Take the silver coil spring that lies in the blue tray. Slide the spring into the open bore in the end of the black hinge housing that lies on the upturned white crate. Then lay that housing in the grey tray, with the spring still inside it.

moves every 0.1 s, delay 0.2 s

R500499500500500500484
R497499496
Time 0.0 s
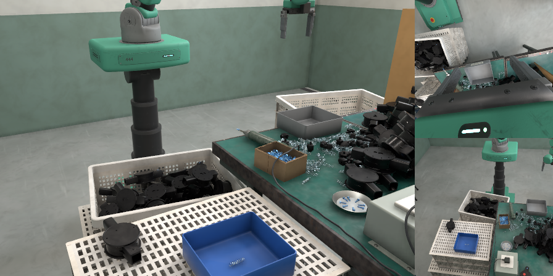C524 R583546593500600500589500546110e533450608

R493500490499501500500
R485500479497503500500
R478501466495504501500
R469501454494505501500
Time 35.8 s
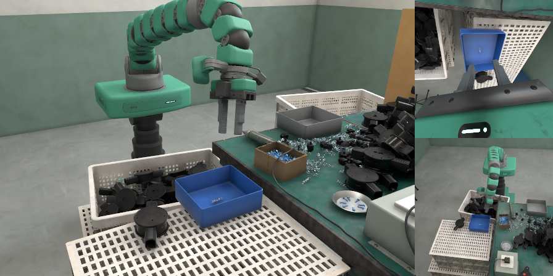C524 R514586453496595468568480430040e485520526

R499545490506510491500
R501546492505508493500
R499542494504506495500e495538487
R501531496503504496500
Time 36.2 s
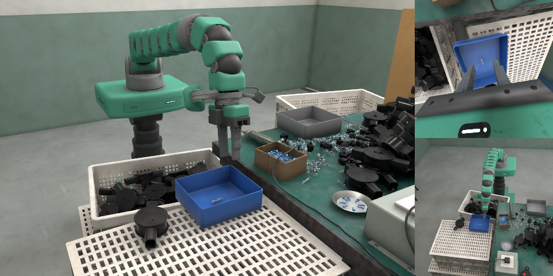C524 R514602448506597478552478417040e481535516

R500519497501503497500
R500508499
hold
hold
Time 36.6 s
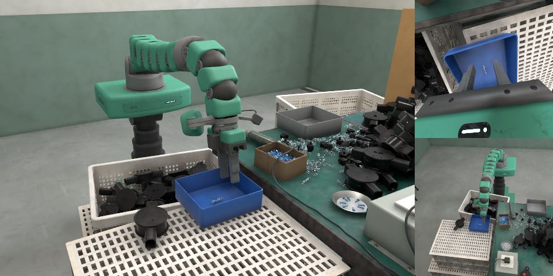C524 R514614446510598481545479414040e479548512

hold
R498501499500499500475
R496505498
R492511496501497500500
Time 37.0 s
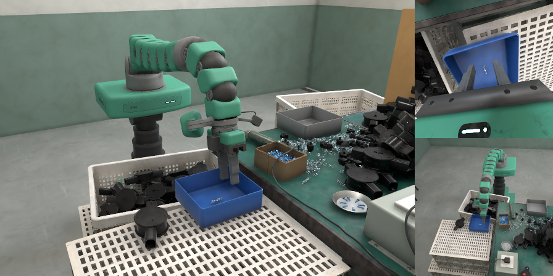C524 R514615446510598481546479414040e479548512

R491514495501496500500e497515494
R491517494500497500500e498510495
R494511495499497500500e499507497
R495509497e499507498
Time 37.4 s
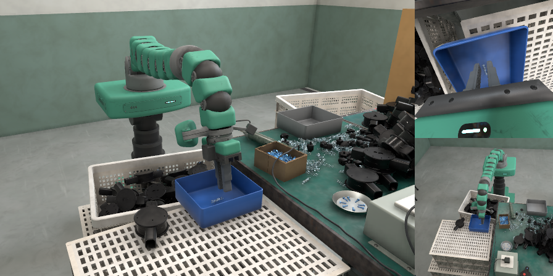C524 R511621444511598483549480415015e478553510

R498504499e500504499
Re500502499
Re500500500
Re500499499
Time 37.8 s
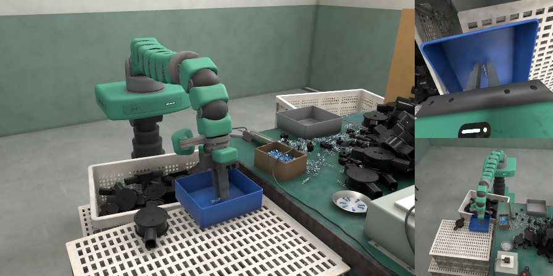C524 R509625443511598483551479417015e477556509

Re500500499
R500499500
hold
hold
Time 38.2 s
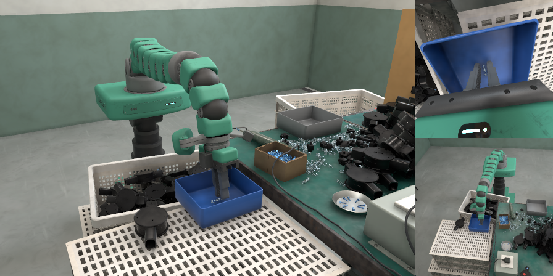C524 R510624443511598482551479417015e477556509

R500499501
R500500501
R499501501
R499502500
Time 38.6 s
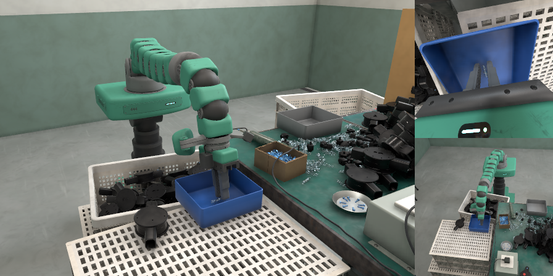C524 R510625443511598482551479417015e478556509

R500502500
R500498500
hold
hold
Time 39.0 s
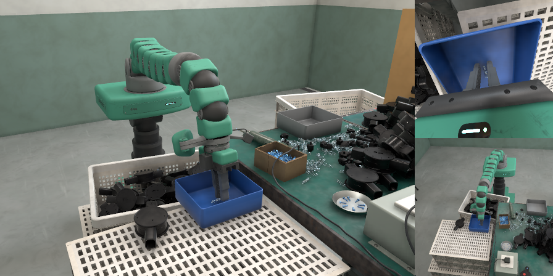C524 R510625443511598483551480417015e477557509

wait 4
R500499500500500500495
hold
hold
hold
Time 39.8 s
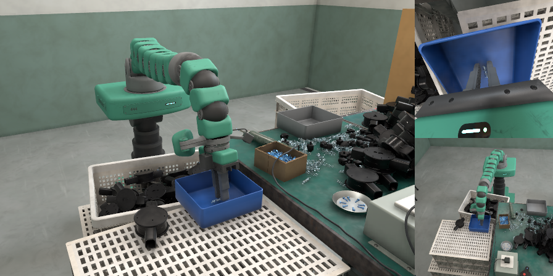C524 R510625443511598482551479417015e478557509

hold
hold
R500499501500500500497
hold
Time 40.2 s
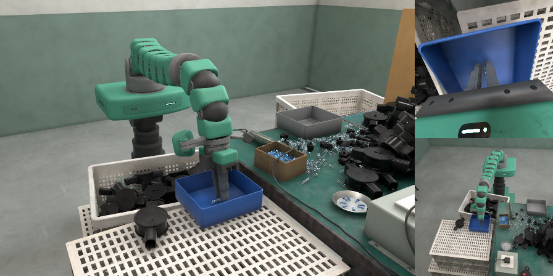C524 R510625443511598482551479417010e478557509

R499499501
R499499501500500500497
hold
hold
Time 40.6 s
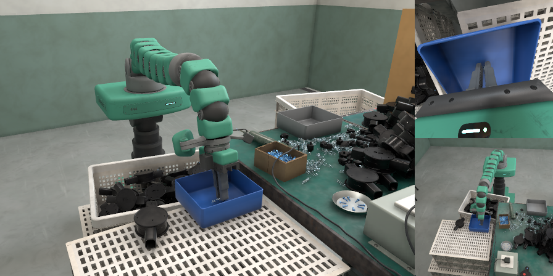C524 R510625443511598482551479417008e478557509

R500496500
R500492501
R499484502
R498475503
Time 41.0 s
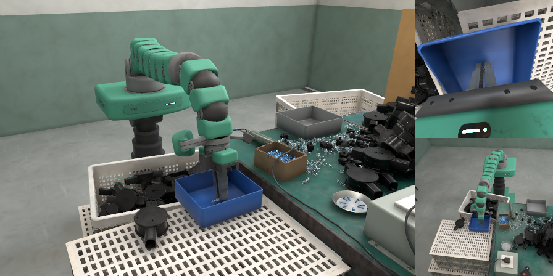C524 R510625443511598482551480417007e478557509

R497469502500498501500
R495468502500495502500e501484503
R490476501500491503500e498482503
R486481500499487503500e494485501
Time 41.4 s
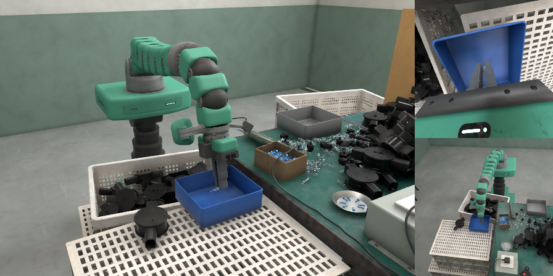C524 R509616443510598482552479417007e477550510

R483493497498483504500e490494497
R481496496498480505500
R479498495498478506500
R479500496499479506500
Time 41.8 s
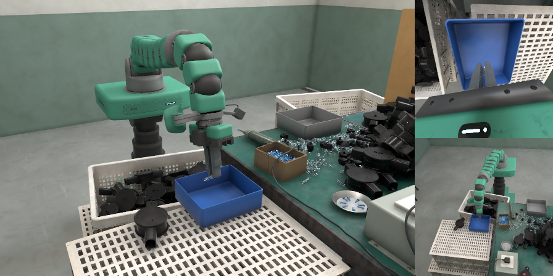C524 R504609443509598483567481428007e475544510

R479500496499479506500
R479500495498479505500
R479499495498479505500e487491498
R479499496499478505500e491492498
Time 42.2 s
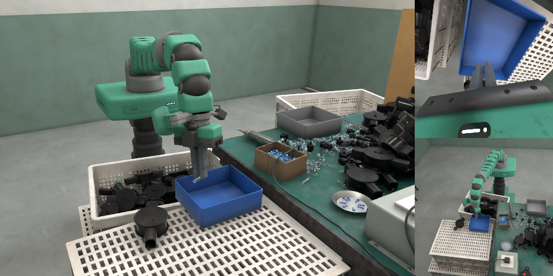C524 R495610441506598483588487453007e470547508

R480500496499478506500e491499496
R478500495499479506500e489503498
R482499496499481505500e492500498
R484499497499484504500e495496497
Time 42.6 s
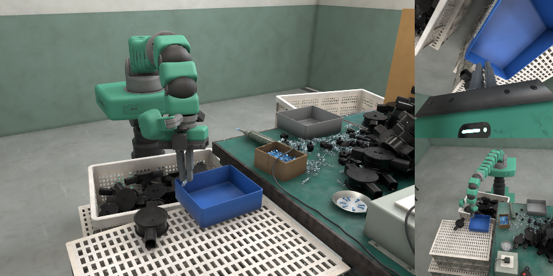C524 R486610439504598483598493484007e465545507

R488499498500489503500e496498500
R493499499500493502500e498500499
hold
hold
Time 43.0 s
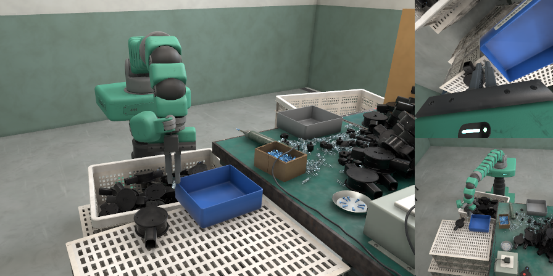C524 R480610437502599483600499507007e462545506

hold
hold
R497500501500499500500
R494502502
R489506504
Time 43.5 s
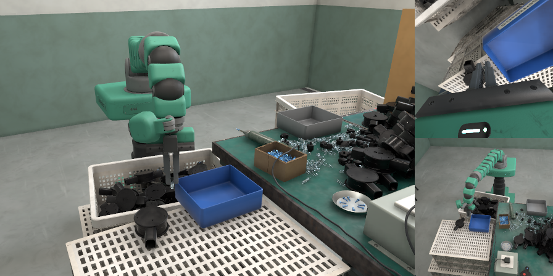C524 R479611437502599483599500510007e462545506

R485511507
R479515510499499500500
R478515510
R481516509500499500500
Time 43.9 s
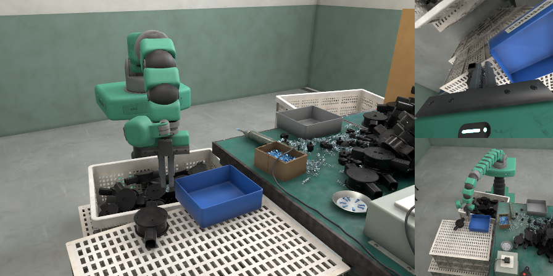C524 R475614438502599483599500511007e459539507

R485515506
R489514503
R494510498
R498505494
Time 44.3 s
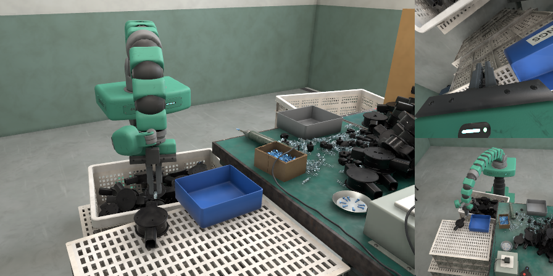C524 R467621442502598483599500513007e454536509

R500501491
R502499489
R502497488
R502497490
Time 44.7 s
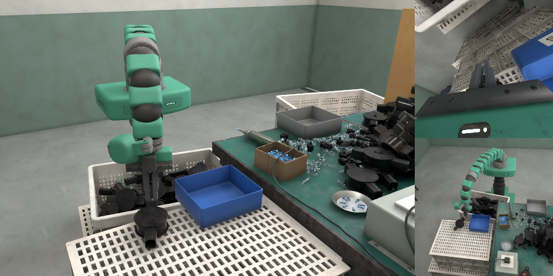C524 R465625440502599483599500512007e453540507

R501497491
R501496494
R500498496
R500499499
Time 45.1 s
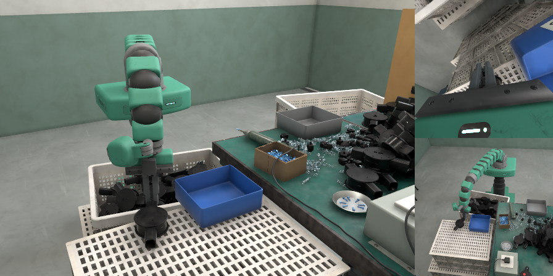C524 R466624435502598483599500512007e453547505

hold
hold
R500498501500499500510
hold
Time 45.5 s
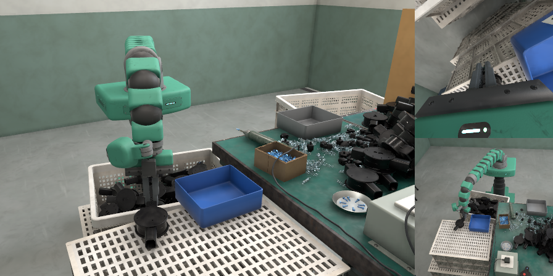C524 R466624434502598483599500512007e453549504

hold
hold
hold
hold
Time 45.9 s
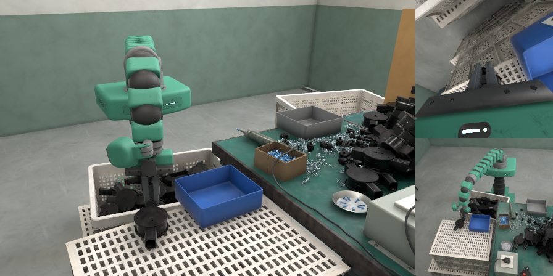C524 R466624434502598483599500513011e453549504

hold
hold
hold
hold
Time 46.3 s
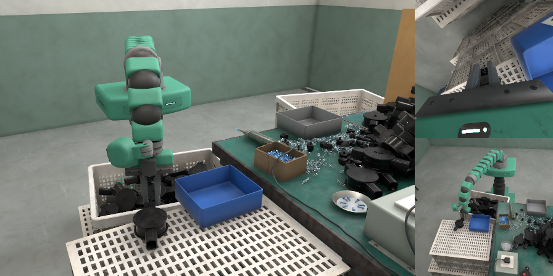C524 R466624434502598483599500513017e453549504

hold
hold
hold
R499498502499500499500
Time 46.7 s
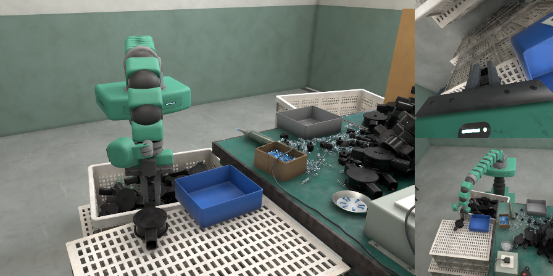C524 R466624434502598483599500513017e453549504

R499499504497500499500
R499498507495500499500
R500499510495500500500
R498497509496501500500
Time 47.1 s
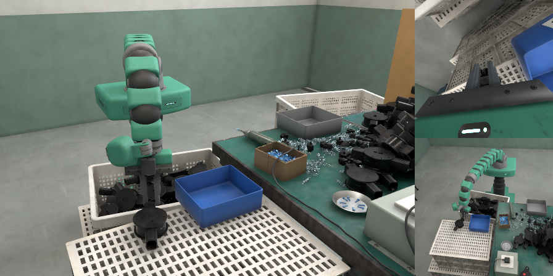C524 R466624435503598480599500513017e453545505

R498499506497500500500
R497498503497500499500
R495500502497500499500
R493499499496500499500
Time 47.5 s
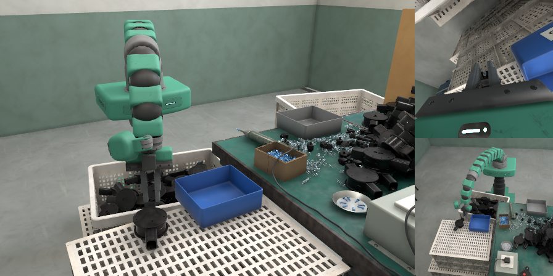C524 R466624438503597474599500513017e453537509

R492499498496500500500
R494499495
R498499492499500500500
R500498491
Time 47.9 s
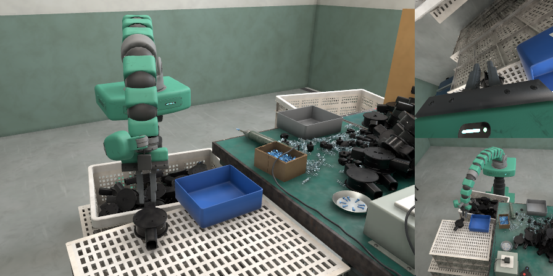C524 R463625437504595470599500513017e451534511

R501498491
R501498492
R501499495
R500499500
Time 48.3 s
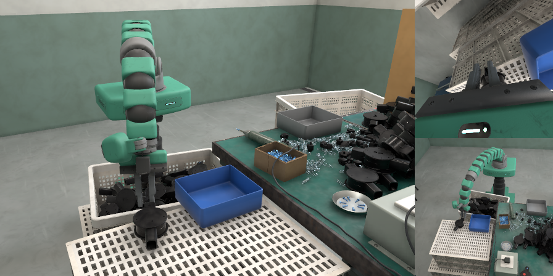C524 R463624433504595469599500513017e451537509

R500498503
R499493506
R499489507500500500540
R501482503499500500540
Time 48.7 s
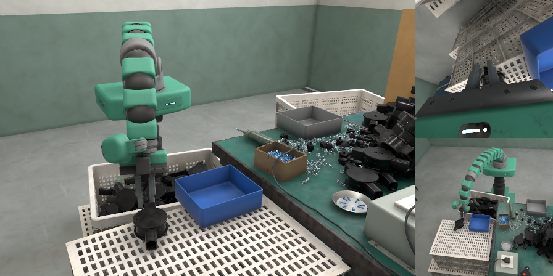C524 R463624433504595469599500513017e451538508

R504476498498500500540
R507474492497500499540
R508477489497500499540
R507484490497500500533
